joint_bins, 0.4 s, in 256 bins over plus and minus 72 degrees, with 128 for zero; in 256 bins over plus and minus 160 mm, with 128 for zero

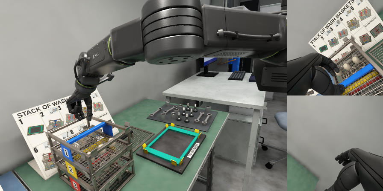R joints 128 69 -119 119 54 -54 65, 562 -280 430, 37 0 -93, 93 0 37, 81, tips 13 -10 103, 18 89 104, 3 90 105, -11 90 102, -24 88 86. L joints 108 64 -121 82 82 -49 29, 590 440 265, -9 5 -99, -99 -12 9, 28, tips 12 -19 105, 20 -59 105, 5 -60 105, -8 -33 56, -18 -33 50. Torso joints 859. Base. Camera 97 729 502, 58 -75 -31, -80 -59 -8

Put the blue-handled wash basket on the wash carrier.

128 128 128 128 128 128 128 255 128 128 128 128 128 128 128 128 128 128 128 128 128 128 128 117 126 127 125 123 138 133 86 128 128 128 128 128 128 128 128 128 128 128 128 128 128 128 128 128 128 128
